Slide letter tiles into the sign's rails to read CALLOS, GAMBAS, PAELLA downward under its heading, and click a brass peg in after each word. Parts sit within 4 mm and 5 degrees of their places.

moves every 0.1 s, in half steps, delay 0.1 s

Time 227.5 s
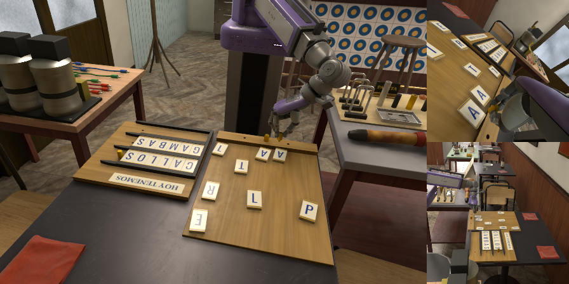C534 R554613432501600500402500519008t515536621i524559622m505558622r492528564l483531556e575555453

R393496444498476502500
R391498445498474502500
R392498449498474502500
R390500451498474502500
R389500455498474502500
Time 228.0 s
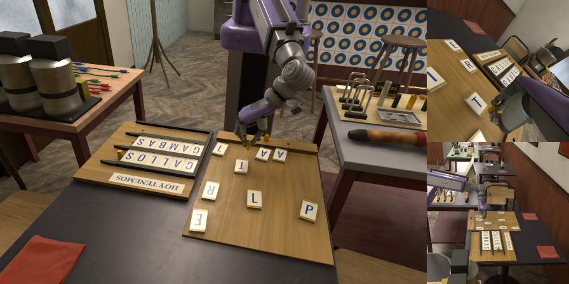C534 R527613417501600501400501497008t515536621i524559622m505558622r492528564l483531556e554555446

R386500460498472502500
R384498466498470502500
R380498476498468502500
R379498484498466502500t501515494
R380500496498466502500
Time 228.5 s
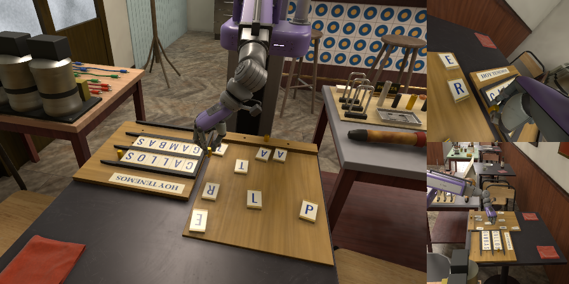C534 R497613409501600501404501471008t515536621i524559622m505558622r492528564l483531556e529555443

R380500508500466502500
R383498523500464502500
R385498536498462502500
R392498550498464502500
R396498560498464502500
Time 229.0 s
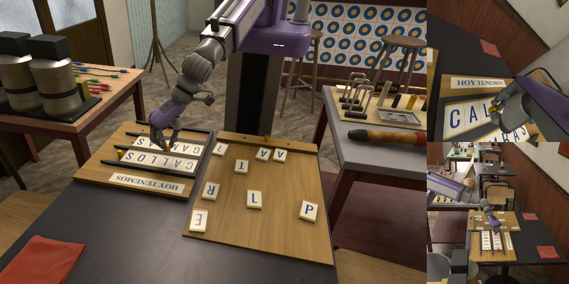C534 R467613413501600501418501442008t514536621i524559622m505558623r492528564l483531556e501555452

R400498571498464502500
R407500577500466502500
R417504575500468502500
R426510571500470502500
R444516554500478500500
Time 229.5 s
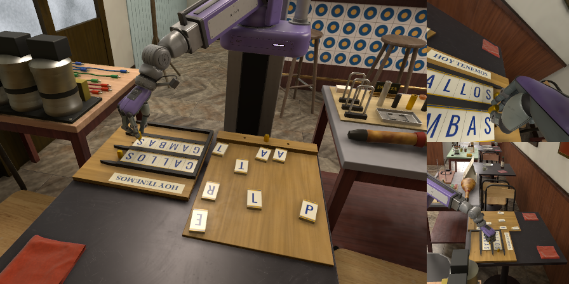C534 R443614431501600500439500420008t514536621i524559622m505558623r492528564l483531556e476555471

R467518532502488500500
R485518515502494502500t503514495m500493497
R497516505
R502512502
R502510500
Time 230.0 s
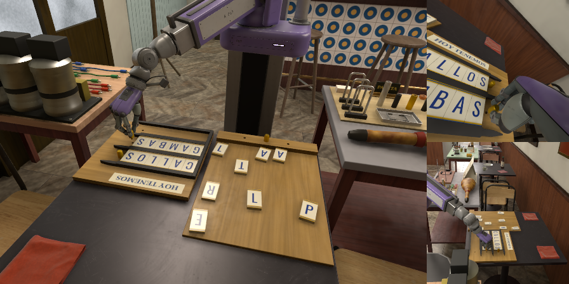C534 R437618438500600500447500415008t514536621i524559622m505558623r492528564l483531556e467559478

hold
hold
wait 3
R502498500
hold
hold
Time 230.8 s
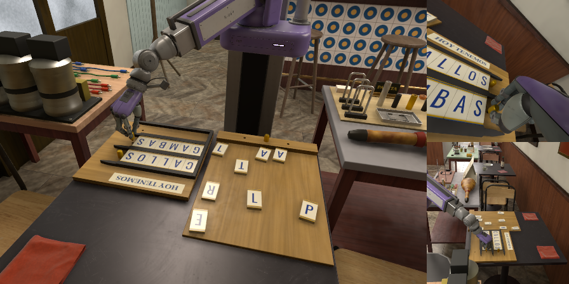C534 R437620438500600500446500416008t514536621i524559622m505558623r492528564l483531556e467561478

hold
R500502498500500498500
R501508496
R501508496
R500506498
R498504500
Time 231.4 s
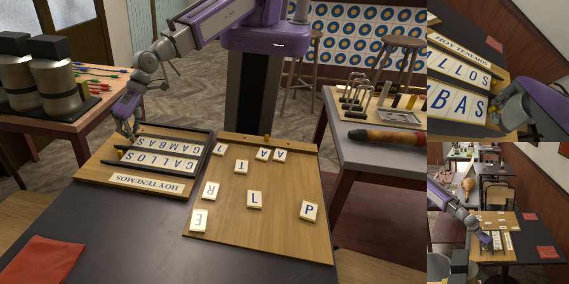C534 R437621437501600501446501416008t514536621i524559622m505558623r492528564l483531556e467562478

hold
hold
R500500500
hold
hold
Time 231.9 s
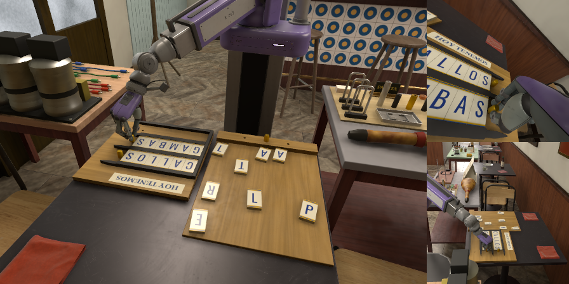C534 R437621437501600500446501416008t514536621i524559622m505558623r492528564l483531556e466562477

R500504502t504521491i498488496m500490495l500500501
R500508502t504522490
R502510502t504524490i497486496m500488495
R502512502m500489495
R501514504
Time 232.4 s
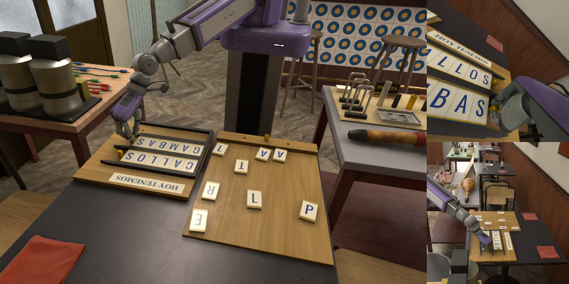C534 R437622437500600500446501416007t514537621i524559622m506558622r492528564l483531556e466563477

R501520504
R502524502
R502526502
R504522503t504525488i498488496
hold
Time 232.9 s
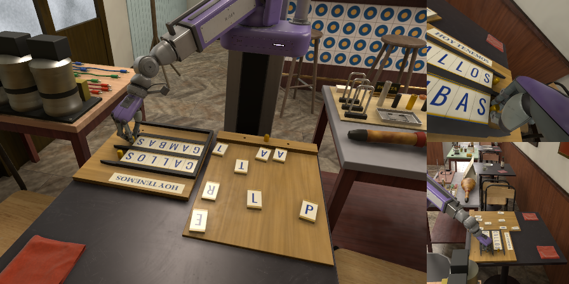C534 R437624437500600500446500416007t514536622i523558622m506557622r492528564l483531556e466565478

hold
R502508500
R502500500t504523490
R502498500t504521491i498489497m499491496
R502496500t503519492i498491497m499492496
Rt503516494i499492498m500493497
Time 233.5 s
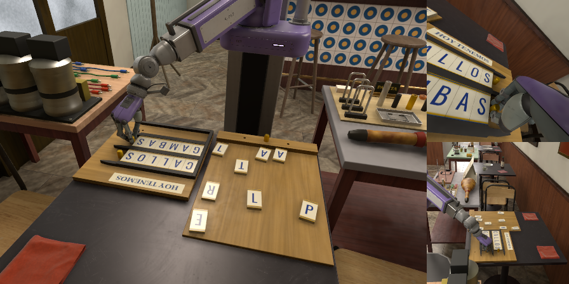C534 R437624437500600500446500416007t514536621i524559622m506557622r492528564l483531556e466565478

R502494500t503514495i499493498m500494498
Rt503513495i499494498m500495498
Rt502512495m500495498
Rt502510497i499496499m500496499
Rt502509497m500497499
Rt501507498i499497499
R502498502t500502499i500499500m500499499r500500499
Rt500500499i499500500m500500499r500500501
Rt500499500i500501500m500501500r499500500
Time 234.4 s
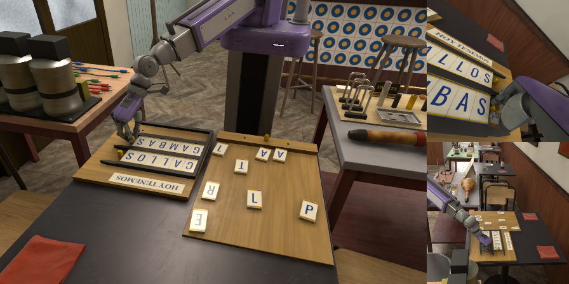C534 R437624437500600501446501416009t514535622i524560622m506558623r492528564l483531556e466564478

R500496500t500499500r500500499
R500488500t500499500i500501500m500501500r500500499
R502480500t500497500i500503501m500503500r501500500
R502472500t500496500i500504501m500505500r500500501
R500468500m500504499
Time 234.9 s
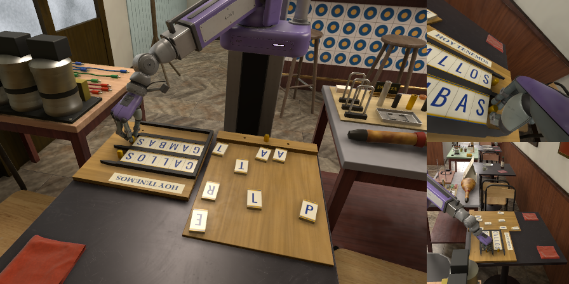C534 R437622437501600500446501416013t514533622i524562623m506561623r492528564l483531556e467562478

R500472502t501498500m500502500r499501504l499500504
R500480502t501500500r499501506l499500506
R500488500l500500510
Ri499500500r499502508l500500505
Rl501500506
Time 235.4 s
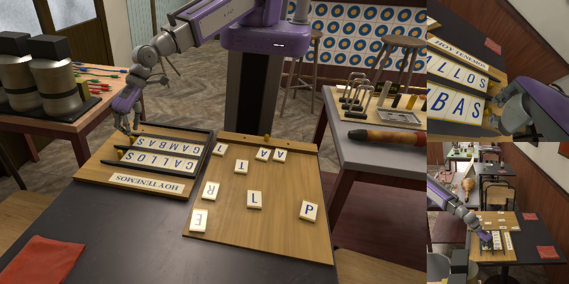C534 R437616437501600500446501416020t514530622i524565623m506564623r492529570l482531562e467558478

R500500502r500501503l500500504
Rr500501502l500501502
Rt500496501i500505500m500498499r500500501
Rt500484503i498518500m499489493l500501501
Rt500470502i495530498m499479479l500501502
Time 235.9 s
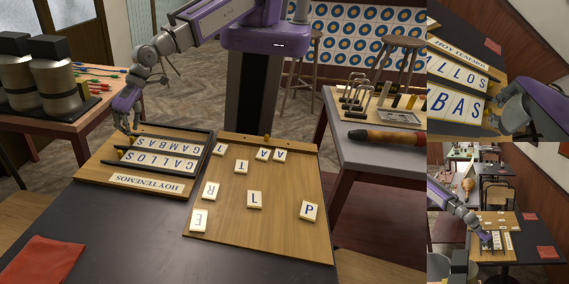C534 R437616437501600500446501416020t514530622i523566623m506564623r491531577l482532567e467558478

Rt501465499i495532495m500479472r500500501l500501503
Rt501473497i494522495m501483473
Rm501492484
Rm501496491
hold
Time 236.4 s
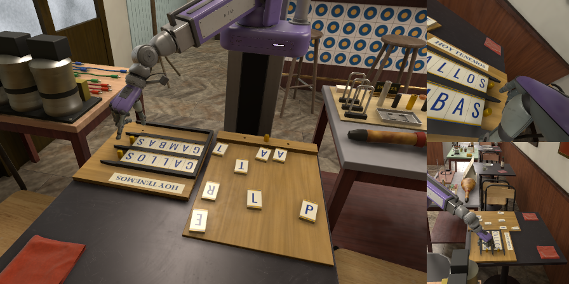C534 R437616437501600500446501416064t515492622i516602619m506538591r491531578l482533570e467558478

R502498498500498500500t500502500i500498500
R516498491500494500500t500506500i500495501
R534500482500488500500t500509500i500492502
R559500469500478500500t500511500i500491503
R578498459500468500500t500510498i499491500
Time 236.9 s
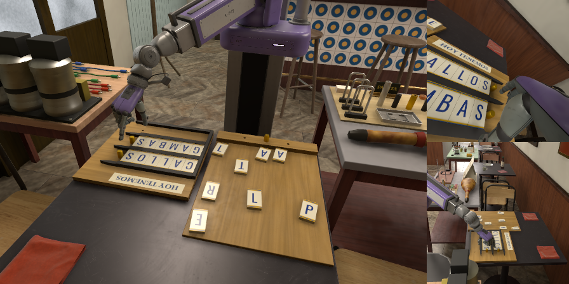C534 R441616435500600501450501413057t515495622i516599620m506537587r491531579l482533570e469558477

R592498451498462500500t500511491i499489493
R599500447498460500500t500511488i500489488
R603500445498460500500t500509488i501489485
R603500445500460500500i501491490
R603498445500460498500t501506495i501496494
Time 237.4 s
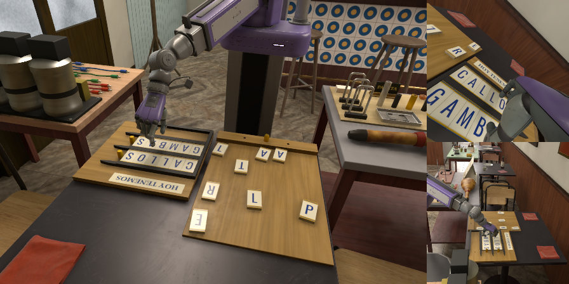C534 R464616423499600501480500402032t516512611i515582611m506537587r491531579l482533570e481557469

R601498445498460498500t501505497i501498498
R601498445498460498500t500501499i500498499
R601500447498460498500t500503500i501494499m500499498r500500498l501500500
R603500445498460498500t500501499i500499500m500499500r500500499l500500501
R601498445498460498500t500505499i500497499m500500499r500500498l500499500
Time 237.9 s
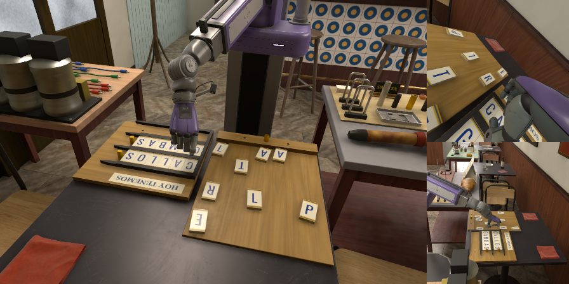C534 R490616409499600501515501401023t516518606i517575605m506536586r491531578l482533570e494558456

R601498447498460498500t500501499i499503500m500501501r500501500l500500501
R601498445498460498500r500501500
R601500445500460498500m500500501r500500501
R601500445500460498500i500501501r500499500
R601498447498460498500
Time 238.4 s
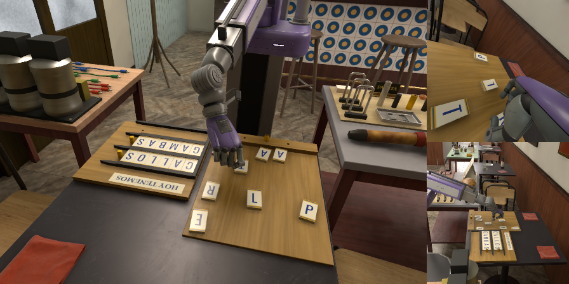C534 R516616394499600501548501413021t516520605i517576605m506537587r491532578l482532570e507558439

R601498445498460498500r500500499
R601498445498460500500
R601500445498460500500
R601506447500460498500
R596516448500462498500
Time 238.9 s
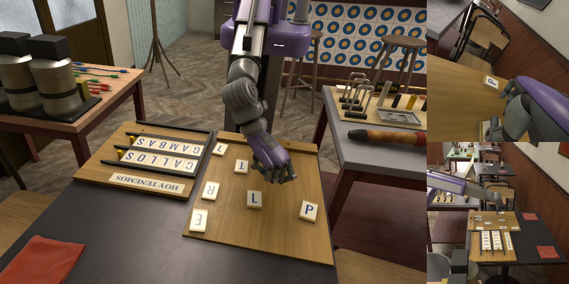C534 R542616380499600500576501435021t516520605i517577605m506536587r491532578l482532570e523559420

R587530452498466498500
R573540460498470498500
R548540475500480498500
R523534488
R507520497498498498500
